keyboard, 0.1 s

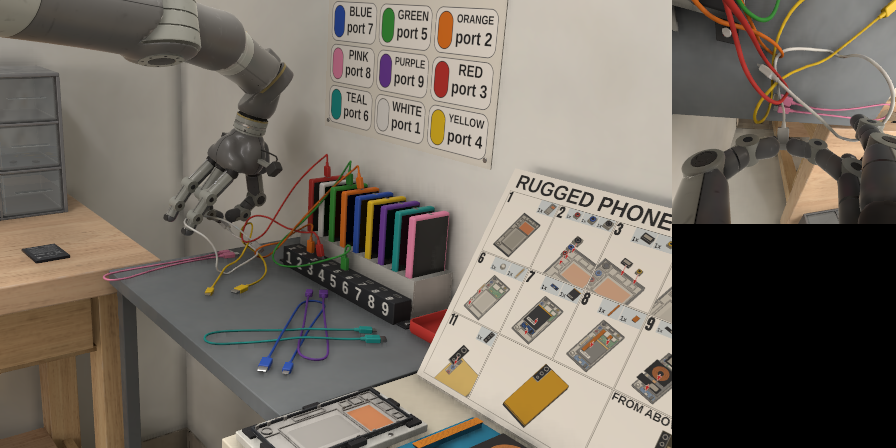R -197 410 1368, -27 96 -1, -70 -20 -69, 7, tips 0 -17 159, 30 95 176, 0 13 161, -30 95 176. Base. Camera 473, 1 29 96, 100 -4 0

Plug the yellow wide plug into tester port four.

> r1 s1 x7
